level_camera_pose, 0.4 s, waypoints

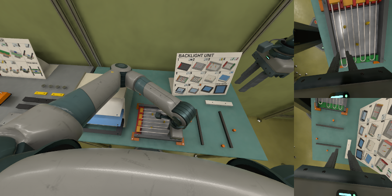R 456 369 307, 0 100 0, 9 0 100, 40. L 132 587 142, 1 100 0, 10 0 100, 26. Base. Head 6 57. Camera 637, 0 84 54, 100 0 0
R614592327500600500509500600040 L533647286501600500510500600026 B500500500 E500500

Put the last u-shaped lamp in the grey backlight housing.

L533647285501600499510500600021 E499499
